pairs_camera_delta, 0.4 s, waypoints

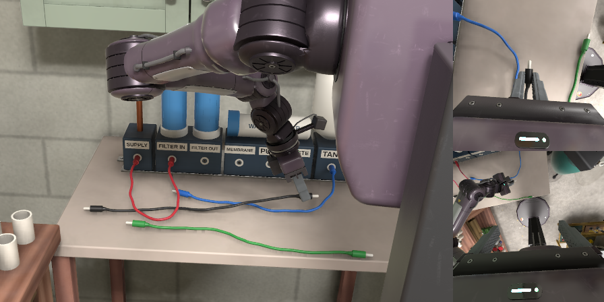R 288 -324 905, -4 90 44, 99 10 -10, 110. L 170 92 1217, 38 81 45, 9 45 -89, 13. Base. Camera 686, 4 -90 -44

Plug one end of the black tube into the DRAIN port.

R: position x=+0 y=+0 z=+1 rotation rx=-0.1 ry=+0.0 rz=+0.0 | L: position x=+102 y=-1 z=+14 rotation rx=+1.2 ry=-22.4 rz=-11.2 grip=-13 | base forward=+0 left=+0 turn_left=+0.0
